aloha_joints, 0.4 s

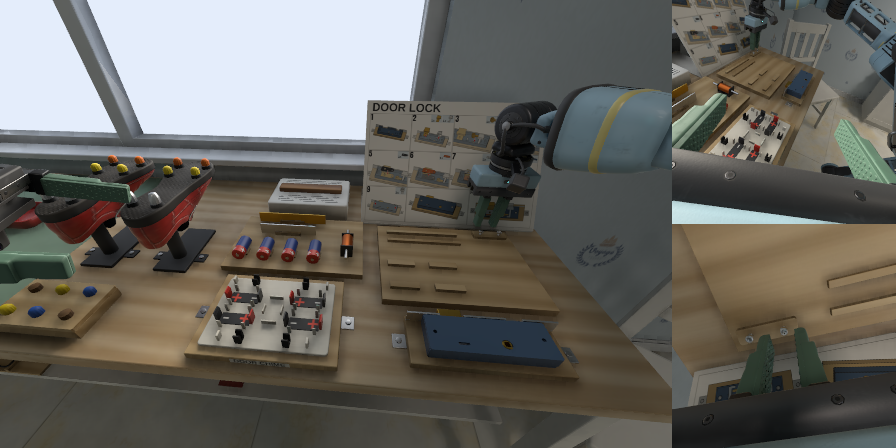R joints -31 136 52 61 -65 81 -153, 635 -447 62, 0 0 -100, 31 95 0, 23. L joints 86 39 -12 107 -63 83 -31, 495 168 250, 1 -96 -26, -100 -1 1, 110. Torso joints 263. Base. Camera 242 -19 399, 79 -18 -59, -22 -98 0
[1.501, 0.678, -0.210, 1.863, -1.098, 1.447, -0.546, 1.00, -0.534, 2.371, 0.913, 1.058, -1.138, 1.418, -2.674, 0.20, 0.263, 0.000, 0.000, 0.000]

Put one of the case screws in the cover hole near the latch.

[1.500, 0.678, -0.210, 1.863, -1.098, 1.447, -0.547, 1.00, -0.569, 2.370, 0.904, 1.063, -1.140, 1.374, -2.681, 0.15, 0.263, 0.000, 0.000, 0.000]
